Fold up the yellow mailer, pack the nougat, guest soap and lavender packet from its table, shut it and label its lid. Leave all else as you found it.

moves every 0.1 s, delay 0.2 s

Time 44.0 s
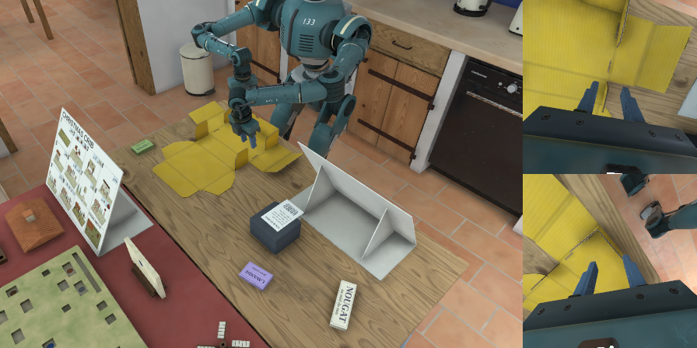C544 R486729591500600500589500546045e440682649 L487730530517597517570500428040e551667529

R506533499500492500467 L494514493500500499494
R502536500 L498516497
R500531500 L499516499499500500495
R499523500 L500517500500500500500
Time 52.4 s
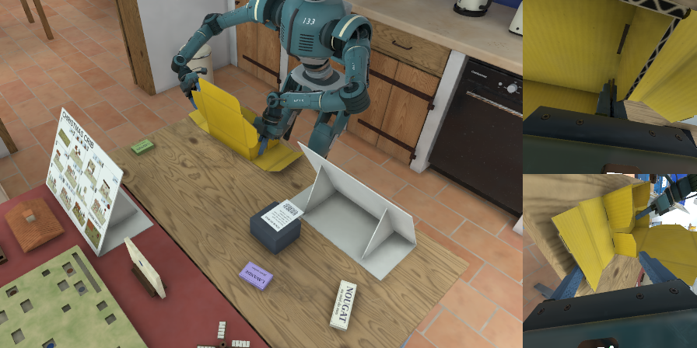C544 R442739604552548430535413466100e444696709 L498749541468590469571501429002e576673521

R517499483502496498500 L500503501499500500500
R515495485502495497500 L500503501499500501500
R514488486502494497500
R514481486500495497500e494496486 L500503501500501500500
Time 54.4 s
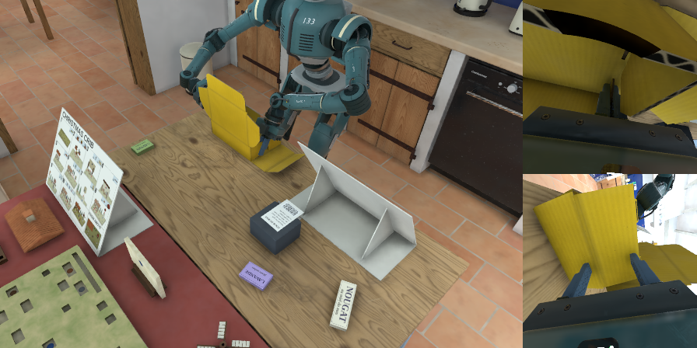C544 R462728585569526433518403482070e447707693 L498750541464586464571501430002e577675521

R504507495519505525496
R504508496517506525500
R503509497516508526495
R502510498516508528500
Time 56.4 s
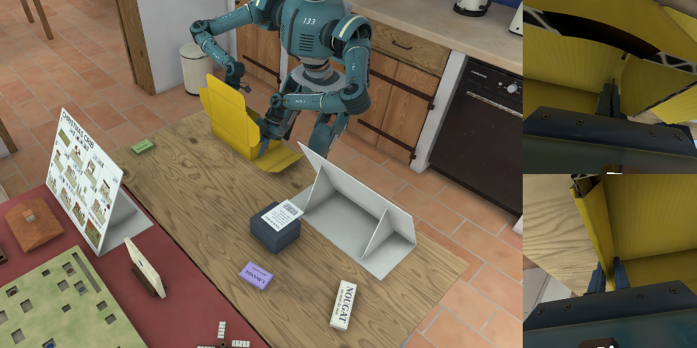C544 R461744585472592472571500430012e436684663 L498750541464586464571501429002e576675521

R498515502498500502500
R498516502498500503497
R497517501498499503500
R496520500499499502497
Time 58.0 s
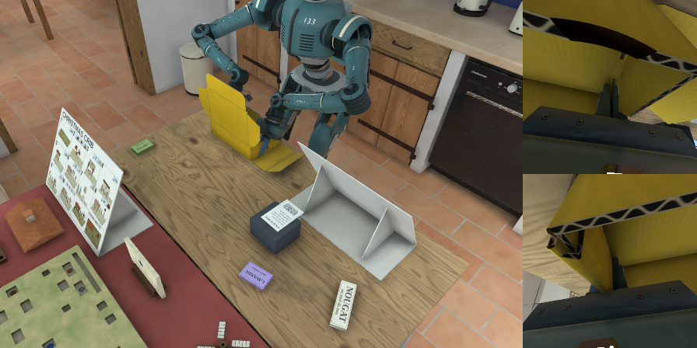C544 R460750584464587465571501429010e437689664 L498750542463586464571501429002e576675521

R498520501
R498521501
hold
hold
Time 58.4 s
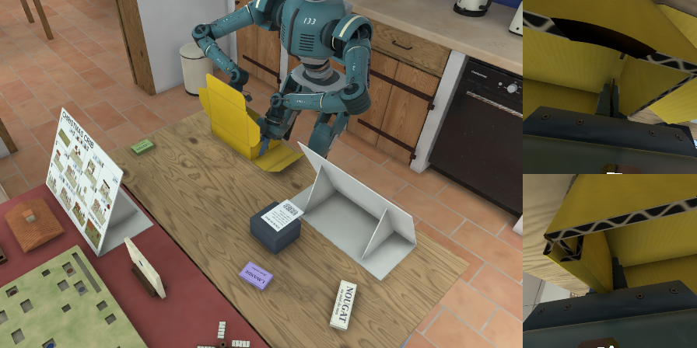C544 R460750584465587465571500429010e438689665 L498750542463586464571501429002e576675521

R498521500
hold
hold
hold
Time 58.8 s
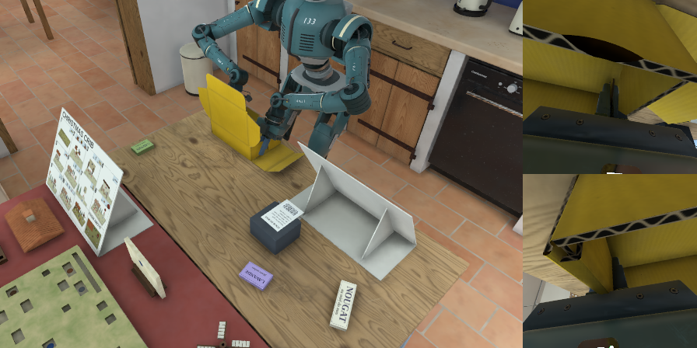C544 R460751584465587466571500429010e438689664 L498750542463586464571501429002e576675521

R498519500 L498502499501500499518
R498517500
R498515500 L498501499
R498512500 L499498500
R498510500 L502492503
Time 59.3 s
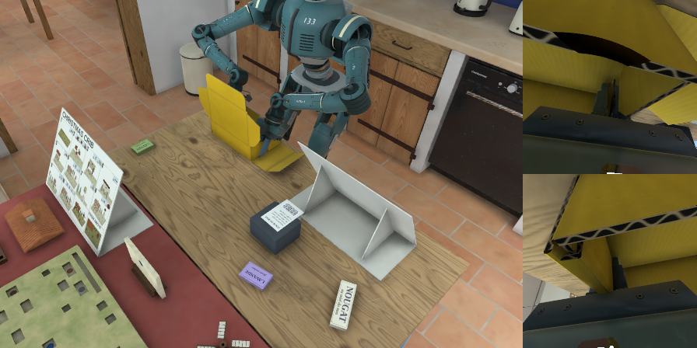C544 R460751585465588466571500429010e438689665 L498750542464586465571501429018e576675521

R498508500 L506485506
R498506500 L510474510
R496505501 L513465513500500500540e509482497
R491504507 L510463515503500501540e508479498
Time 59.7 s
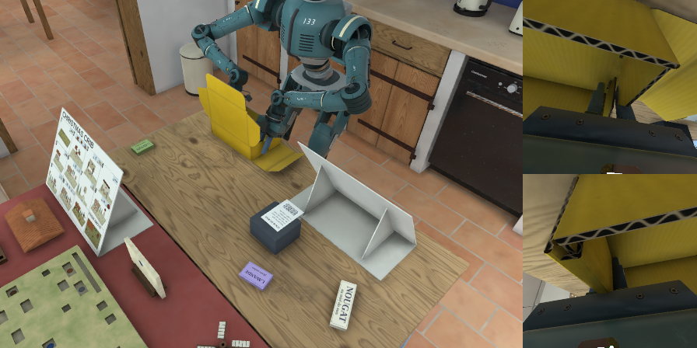C544 R460751585466588466571500429010e437689665 L500745544464586465571501429020e578672521

R484504513 L503467515507500501540e509484498
R480504517 L490475513515501502540e509488499
R479504519498499502500 L480483510523502503540
R479503520 L478488506527503504540
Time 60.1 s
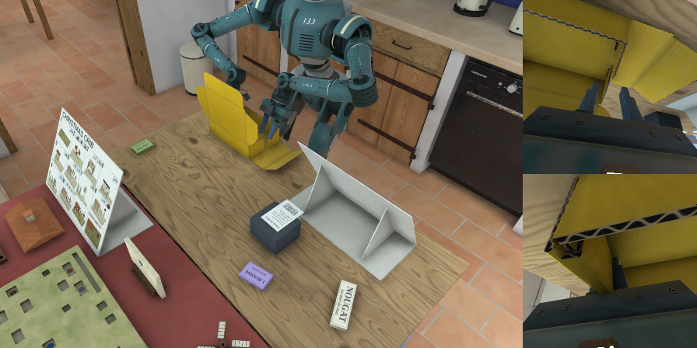C544 R456751588466588466571500430010e436687671 L503730550462588472570507429046e583665520

R478504520 L484492502527503505540
R478504520e498492527 L495498494525502510500
R479504520 L507504485522501515500
R483505516499499502500 L518509478520501518500
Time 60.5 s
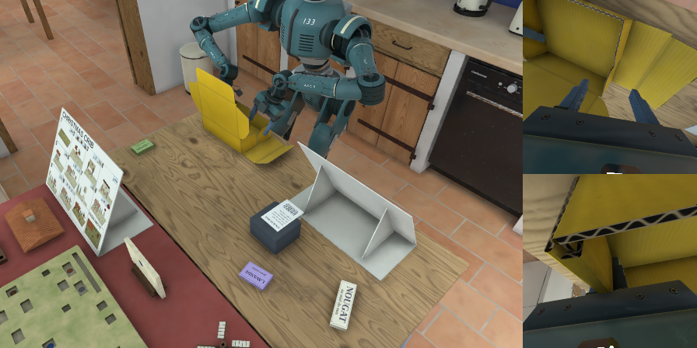C544 R448751596466588465571500430010e434684682 L496725552456589508566538435082e592666520

R488507511 L524511475519501518500
R492510506 L525511474517501516500
R495512504 L521509478514501513500
R495513503 L512505487508501508500
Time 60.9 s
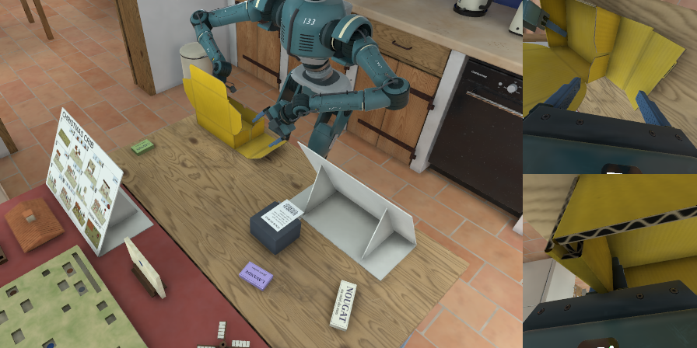C544 R443751601466588465571500430010e434682688 L504728542436569533551570451100e614672525

L503502496503500503500
hold
L498501501500500500500
hold
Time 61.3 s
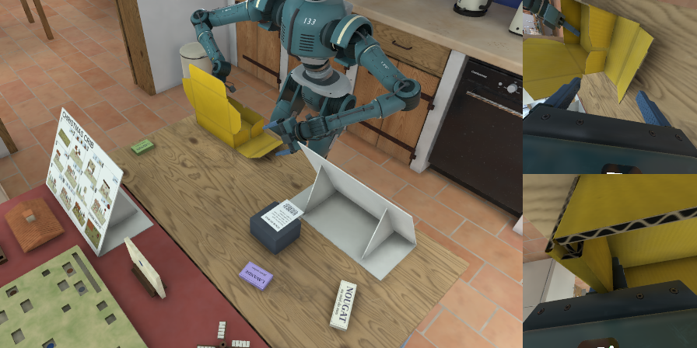C544 R443751601467588465571499430010e434682688 L509730538430559540543580458100e618674527

L498502500501501500500
L497512500505502503500
L495522501509504506500
L489521508508505506500
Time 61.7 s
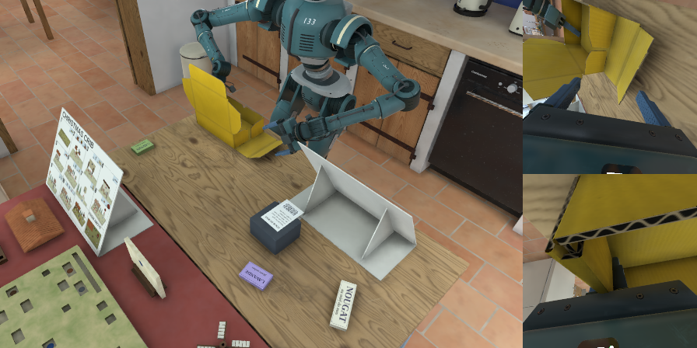C544 R442751601467588465571499430010e434682688 L508732538429556542541582460100e618676527

L482513516505504503500
L478507520503504500500
L478503521502504498500
L480501519502504498500
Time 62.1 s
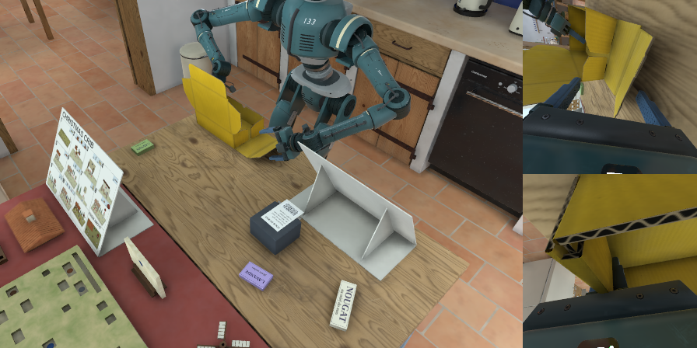C544 R442751601467588465572499430010e434682688 L502738544429548552534588466100e610684526

L482499517502504498500
L484495514502505498500
L485489514502506498500
L484482515503505499500
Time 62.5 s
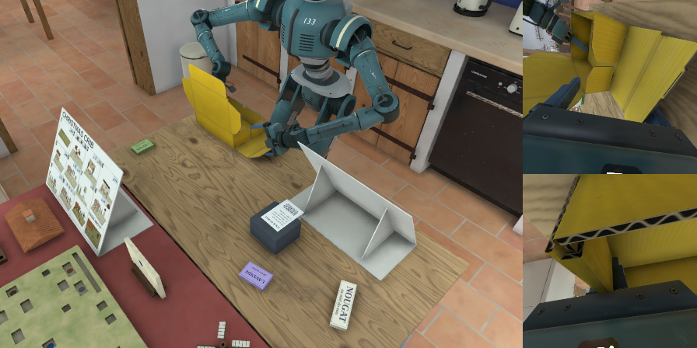C544 R442751601466588465571500430010e434682688 L496738550433548557534587466100e604686525

L484478516505503502500
L484478514511502509500
L484480515517501516500
L485485514520500519500e499545519
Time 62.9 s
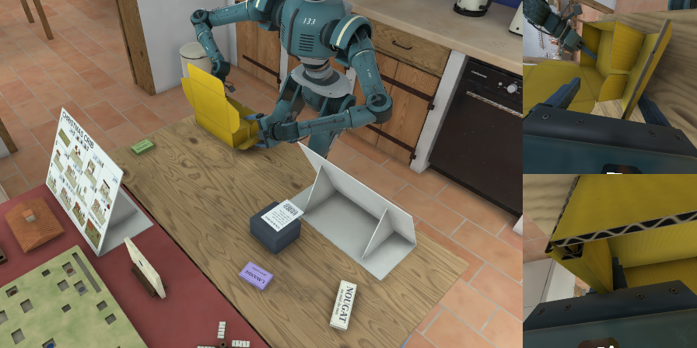C544 R442751602467588465571499430010e434682688 L489729557436541565529591471100e597687524

L487489512520499520493e498555527
L491496507516499515500e497545525
L495501504510499509482e497527517
L497504502e498514509
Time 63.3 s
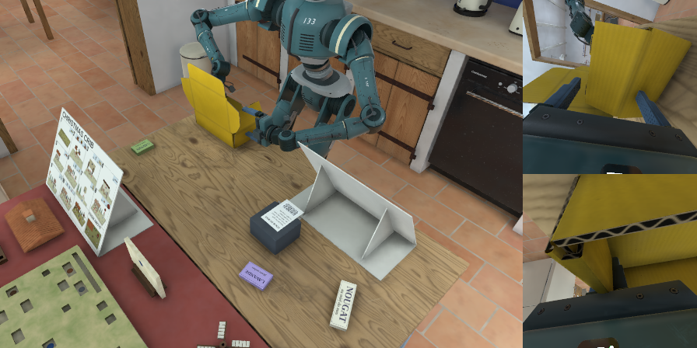C544 R442751602466588465571500430010e434682688 L485724561430506571504600496093e596705533

L497506502501500501485e498509506
L497507502e498508505
L497506502499500499500e499506504
L495506504492500492500e499497498
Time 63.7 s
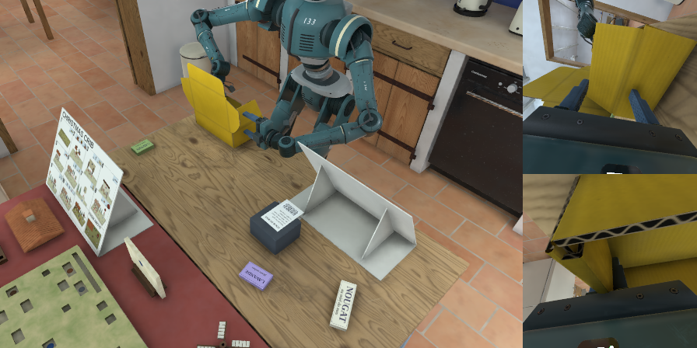C544 R442751602467588465572499430010e434682689 L484726561430502571502600499070e596709535

L493505507484500484500e496481487
L491504509479500479500e491467478
L492506508478499478500e485460476
L493508507477497479497
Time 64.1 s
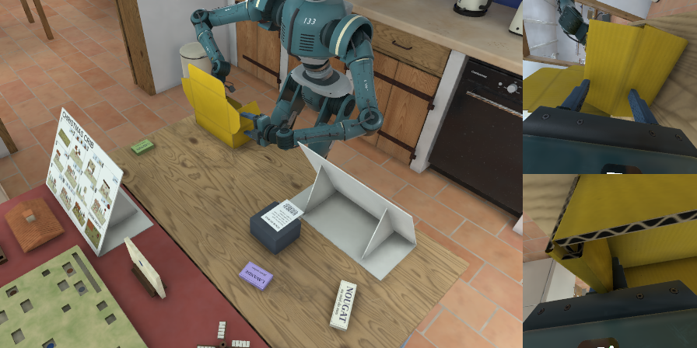C544 R442751602466588466571500430010e434682688 L483728563433531568522595478070e594702530

L493508506475494481500
L494509505474493483495
L494509504473493484492
L495510503473493485500
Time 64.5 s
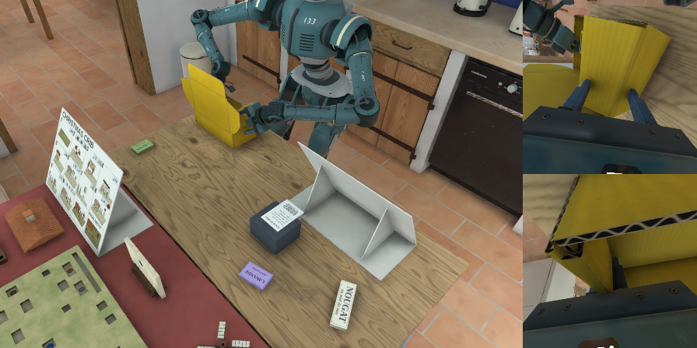C544 R442751602466588466571500430010e434682688 L481731565444570544549571450064e585685523

L495510503473494486493
L497511502475496485500
L497511502478498485490
L498511500482500485500
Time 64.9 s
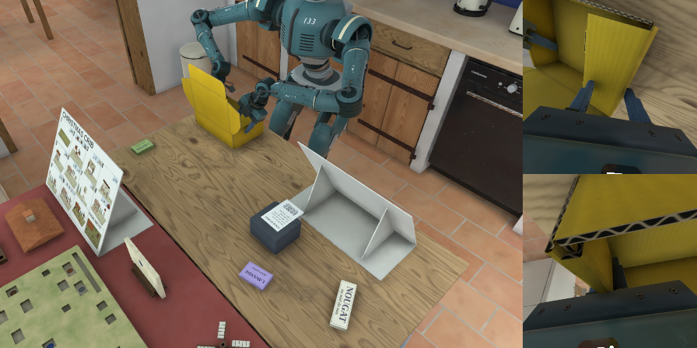C544 R442751602466588466571500430010e434682688 L480734565461592506566533433054e567677524

L498510500486501487490
L499511499488500488500e471493513
L499512500490500489491
L500513500491500491500
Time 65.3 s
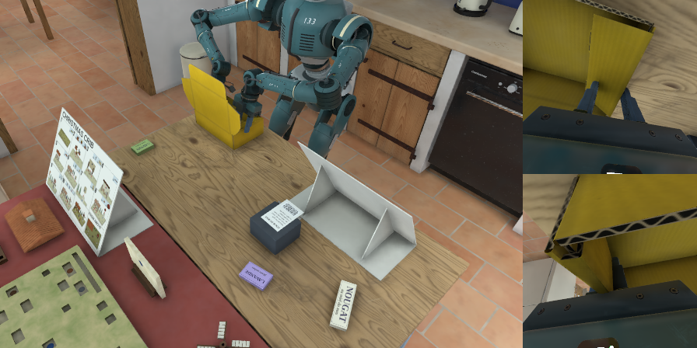C544 R442751602466588466571501430010e434682688 L481737564479596484570504429039e554674528

L499514501494501494490
L499516500498501502490
L499519500502501511490
L500520500503500513481
